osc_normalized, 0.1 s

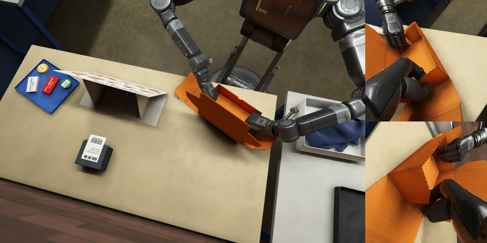R 462 -65 832, 46 -2 -89, 4 100 0, 0, tips 13 40 123, 20 52 125, 4 51 124, -12 50 121, -28 49 109. L 432 180 836, -6 0 -100, 9 100 -1, 0, tips 16 -40 123, 21 -51 124, 4 -52 126, -12 -48 121, -27 -49 109. Base. Camera 866 85 1818, -26 -19 -95, -54 84 -2

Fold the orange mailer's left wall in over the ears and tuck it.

[-0.002, 0.002, -0.001, -0.004, -0.089, -0.007, 1.00, 0.000, 0.000, 0.000, 0.000, 0.000, 0.000, 0.000, 0.000, 0.000, 0.000, 0.000, 0.000, 0.000, 0.000, 0.000, 0.000, 0.000, 0.000, 0.000, 0.000, 0.000, 1.00, 0.000, 0.000, 0.000, 0.000, 0.000, 0.000, 0.000, 0.000, 0.000, 0.000, 0.000, 0.000, 0.000, 0.000, 0.000, 0.000, 0.000, 0.000]
